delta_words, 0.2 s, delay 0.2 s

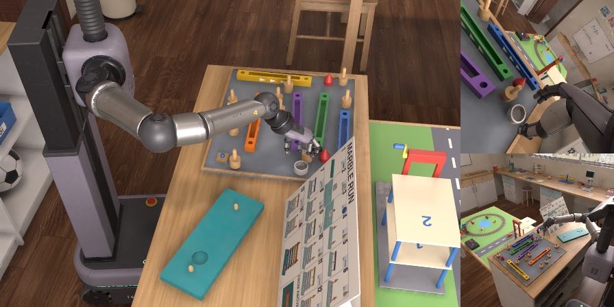R 159 1057 1045, 0 100 0, 100 0 -9, 54, tips 13 6 105, 20 73 105, 5 72 105, -9 34 55. Base. Camera 1961, -2 71 70, 100 3 0

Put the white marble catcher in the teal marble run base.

R right 8 down 48 near 1 tipaway 0 open 1t500500500i500500500m500500500r500500500 B500500500
